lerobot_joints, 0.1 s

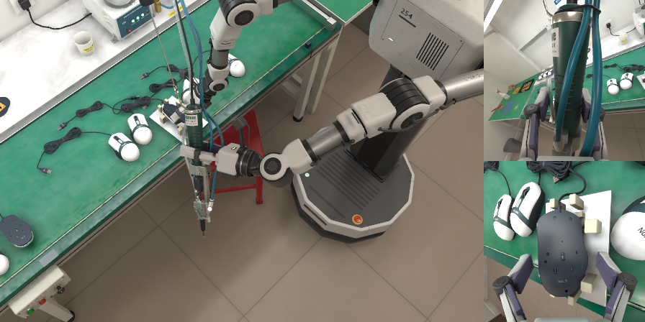R joints 90 26 84 6 30 55, 585 -507 51, 51 -29 -81, -86 -14 -49, 92. L joints 106 -22 35 97 -46 -146, 787 -193 492, 38 -89 -24, -77 -16 -62, 44. Torso joints 835. Camera 1113 252 1532, -33 -29 -90, -71 70 4
{"right_j1.pos": 90.4, "right_j2.pos": 25.7, "right_j3.pos": 83.7, "right_j4.pos": 5.8, "right_j5.pos": 29.6, "right_j6.pos": 55.0, "right_grip.pos": 96, "left_j1.pos": 105.6, "left_j2.pos": -22.0, "left_j3.pos": 35.4, "left_j4.pos": 97.1, "left_j5.pos": -46.0, "left_j6.pos": -145.5, "left_grip.pos": 46, "t1.pos": 834.6}

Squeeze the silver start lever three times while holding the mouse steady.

{"right_j1.pos": 88.6, "right_j2.pos": 25.1, "right_j3.pos": 80.7, "right_j4.pos": 5.4, "right_j5.pos": 28.3, "right_j6.pos": 56.1, "right_grip.pos": 96, "left_j1.pos": 105.7, "left_j2.pos": -21.6, "left_j3.pos": 35.5, "left_j4.pos": 96.9, "left_j5.pos": -46.4, "left_j6.pos": -145.5, "left_grip.pos": 43, "t1.pos": 834.6}
